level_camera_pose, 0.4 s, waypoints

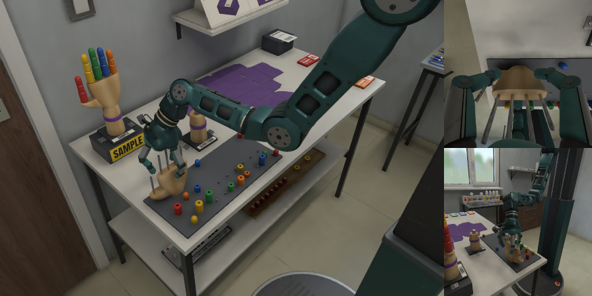R -159 692 711, 0 100 0, 96 0 29, 66, tips 0 -42 153, 36 21 153, -36 21 153. Base. Camera 790, 0 66 75, 100 1 0
R460673428500600500596500529066t500500500i500500500m500500500 B500500500

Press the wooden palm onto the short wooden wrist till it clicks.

R460673428500600500596500529052t500509500i492495500m504498500
